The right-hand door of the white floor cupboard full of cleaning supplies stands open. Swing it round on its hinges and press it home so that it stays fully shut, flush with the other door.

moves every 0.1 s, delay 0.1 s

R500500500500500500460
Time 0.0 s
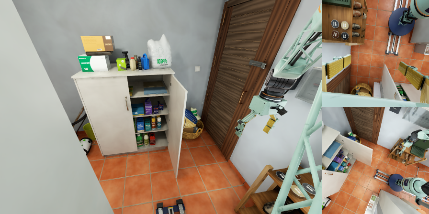C530 R633626386500600500401500485176e587461313

R497500508501498501460
R493501520502495502460
R487502534504491504500
R482503545505488505500
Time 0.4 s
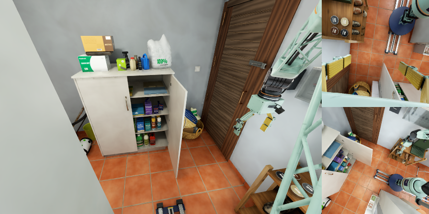C530 R630626394497600502402498478175e587463316

R479502550507486506460
R477502551507486507460
R477501551508486507460
R475502551508486507460
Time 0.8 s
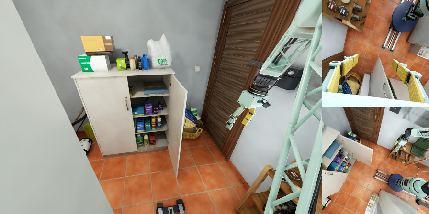C530 R621627414488599507409492459120e588469327

R474502550509486507460
R473502549509486507460
R473502548509486508460
R471501549508486508460
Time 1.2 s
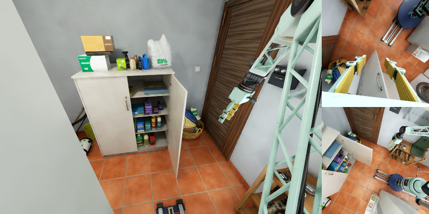C530 R611628434478597512420489441063e589476338

R471502548508486507460
R470502547509486507460
R469502547509486508466
R469502546508486508500
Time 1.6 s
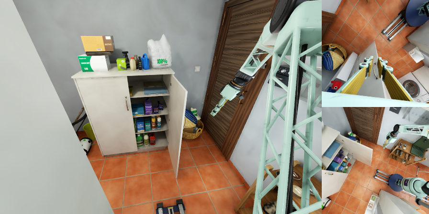C530 R598629454467593514435489425005e588485350

R467502546508486508500
R466502545508486508500
R466502545509487508500
R465502544509487508500
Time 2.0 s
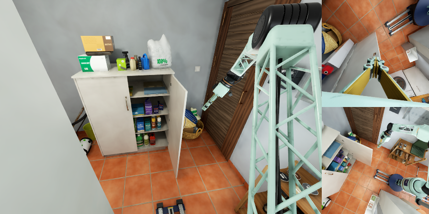C530 R585629472456589514453490412000e587498363

R464501543508486508500
R464502543508486508500
R465502541508487507500
R467502537508489507500
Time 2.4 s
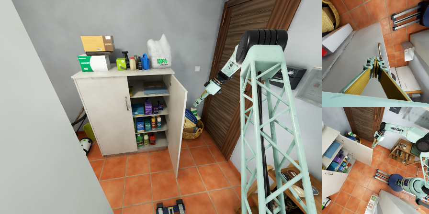C530 R570630489446584511473495404000e585513376

R472501531506491507500
R479502524505493506500
R487501515504496504500
R493499506503499503500
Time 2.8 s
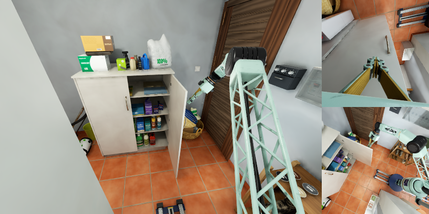C530 R561631499441580508484498401000e583525384

hold
R501500500
hold
hold
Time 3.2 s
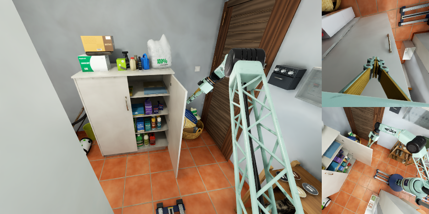C530 R561630500439579509484500401000e583524384

R493500499501501501500
R485500497
R476500494500502502500
R471500494500503502500
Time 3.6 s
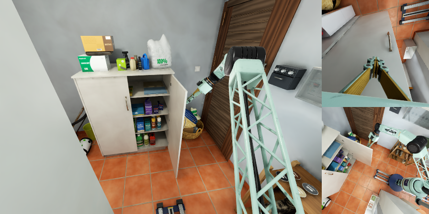C530 R555630499438578511483500402000e581521383

R465500493500504503500
R459500494501505503500
R448501495501505504500
R444501497501505504500
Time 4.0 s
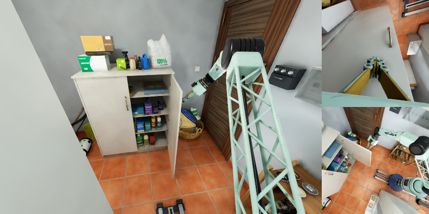C530 R539631497435574517476500403000e573513380

R442501500501506504500
R443500503501506505500
R443500507501506505500
R444501511501506505500
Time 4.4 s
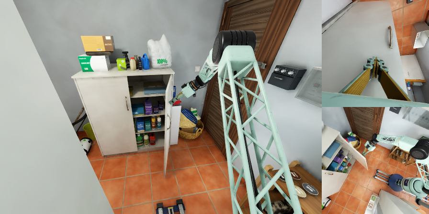C530 R515631498432570523467500406000e561509379

R443500513502507505500
R444500516503508506500
R446499519503508506500
R448500521503508506500
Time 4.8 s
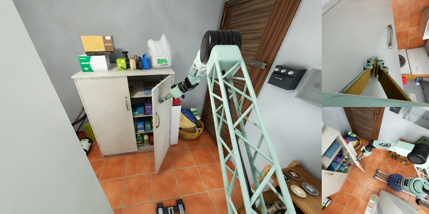C530 R492631504430564532458499409000e549510380

R450499525504508506500
R451499528504508505500
R453500531504508505500
R454500534504508506500
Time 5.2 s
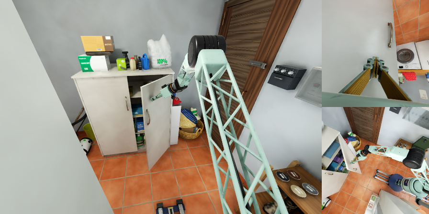C530 R472631515430559541449499414000e537515383

R456499537505509506500
R458499540505509506500
R460499542506509505500
R463499544506509505500
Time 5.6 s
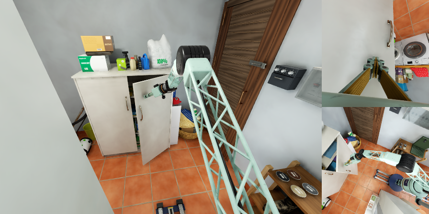C530 R455631530431552550440499420000e527525388

R466499546506509505500
R469498546506509506500
R473499546506509505500
R476499544506509505500
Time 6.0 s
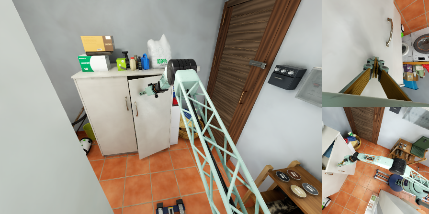C530 R442631548434546560433499426000e518540394

R482498540506508504500
R486498535506507504500
R488497530505506504500
R490499527505505503500
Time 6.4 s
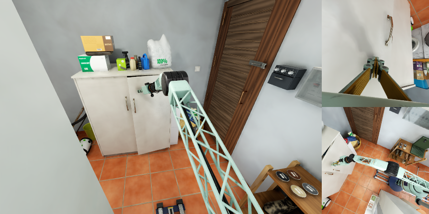C530 R435631562437540567427499432000e512554399

R494499524504504502500
R496498521504504502500
R496499517503503502500
R496499514503503502500
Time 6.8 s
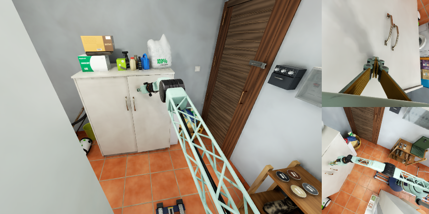C530 R433631570439537570424500435000e510564401

R498500513
R498498512502502501500
R498499510502502501500
R498500508
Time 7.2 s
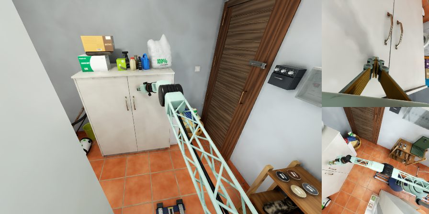C530 R432631574441535572423500437000e509570402

hold
hold
R500499503
hold
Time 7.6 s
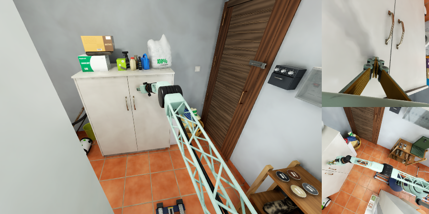C530 R432631575441534573422500437000e509572403

R500499501
R501499493
R503499481500500500540
R506495467500500500540
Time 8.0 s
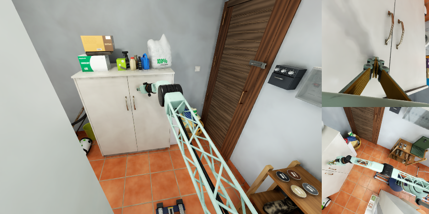C530 R432631572441533573422500437000e509565401

R507493458499500500540
R508491451499500499540
R507491446498499499540
R507490445498498499540
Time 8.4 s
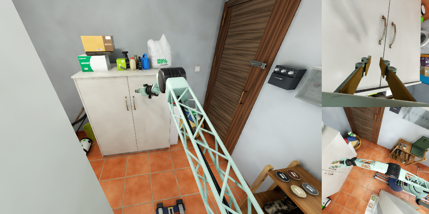C530 R436627554442531575421501438051e510540392

R507490449497498499540
R506492455497498499540
R504493462498498499540
R503496472498498499540
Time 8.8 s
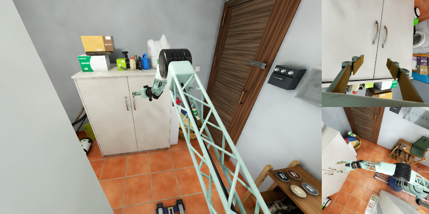C530 R438624535442532575421500439109e511522383

R502496480498498499540
R502498489498498499540
R500499496499498500539
R500501500499499500500
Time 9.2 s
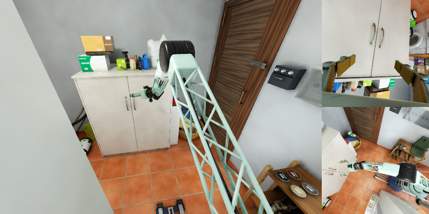C530 R439623530441533574422500438166e511517381

R500501500
hold
hold
hold
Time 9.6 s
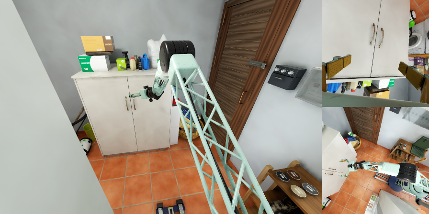C530 R439623529441534573422500437176e512517381

hold
hold
hold
hold
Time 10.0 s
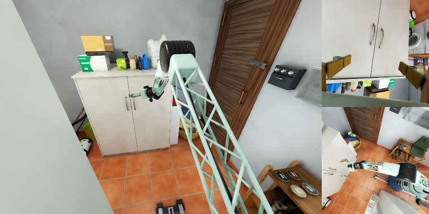C530 R439623529441534573422500437176e512517381

hold
hold
hold
hold
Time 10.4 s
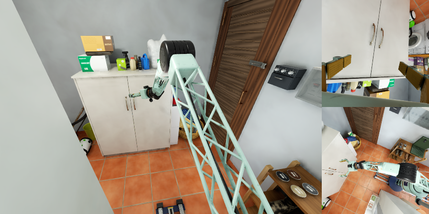C530 R439623529441534573422500437176e512517381

done
